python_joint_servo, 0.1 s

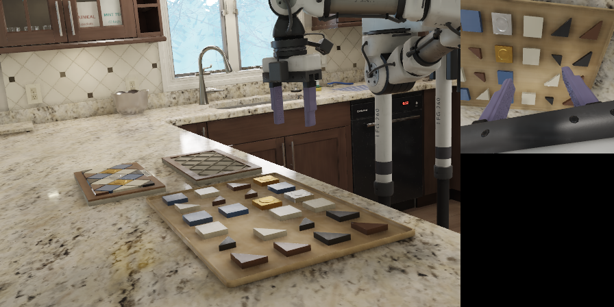R joints -78 108 76 111 68 97 131, 648 144 203, 0 0 -100, -22 98 0, 70. Torso joints 687. Base. Camera 1201 925 348, -45 -87 -21, -88 48 -9
arm.servo_j([-1.369, 1.889, 1.319, 1.932, 1.181, 1.685, 2.294])
arm.gripper.move(0.070)
torso.move(0.687)
base.move(0.000, 0.000, 0.000)

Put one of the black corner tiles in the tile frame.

arm.servo_j([-1.383, 1.845, 1.405, 1.931, 1.254, 1.627, 2.209])
arm.gripper.move(0.034)
